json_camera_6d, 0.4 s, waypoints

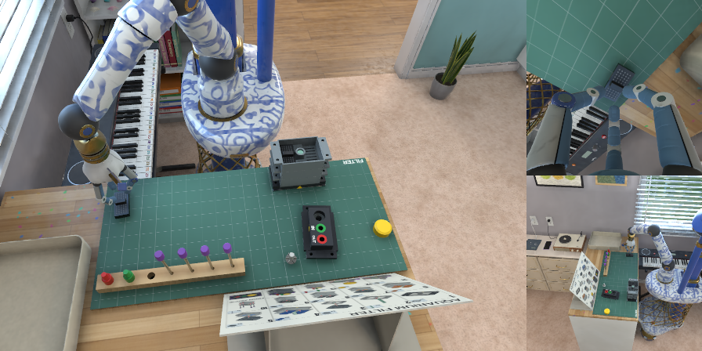R -375 40 944, -2 59 81, -97 17 -14, 30, tips 0 -23 146, 20 11 146, -20 11 147. Base. Camera 873, 2 -59 -81
{"arm": {"position": [-0.375, 0.040, 0.944], "rotation": [0.224, 0.790, -0.571, -0.974, 0.172, -0.145], "gripper": 0.030, "thumb": [0.000, -0.023, 0.146], "index": [0.020, 0.011, 0.146], "middle": [-0.020, 0.011, 0.147]}, "base": [0.000, 0.000, 0.000]}

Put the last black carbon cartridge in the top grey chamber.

{"arm": {"position": [-0.375, 0.064, 0.979], "rotation": [0.226, 0.783, -0.579, -0.974, 0.171, -0.148], "gripper": 0.030, "thumb": [0.000, -0.023, 0.146], "index": [0.020, 0.011, 0.146], "middle": [-0.020, 0.011, 0.147]}, "base": [0.000, 0.000, 0.000]}
